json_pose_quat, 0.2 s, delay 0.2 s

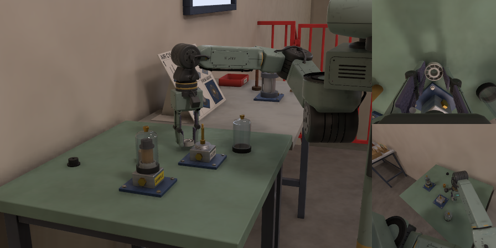R 638 -41 35, 0 0 -100, -68 -73 0, 36. Base. Camera 41 1046 434, 47 -84 -28, -88 -48 -2
{"arm": {"position": [0.638, -0.041, 0.035], "rotation": [0.001, 0.931, -0.365, -0.001], "gripper": 0.036}, "base": [0.000, 0.000, 0.000]}

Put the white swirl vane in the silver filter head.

{"arm": {"position": [0.637, -0.038, 0.113], "rotation": [0.001, 0.931, -0.364, -0.001], "gripper": 0.029}}
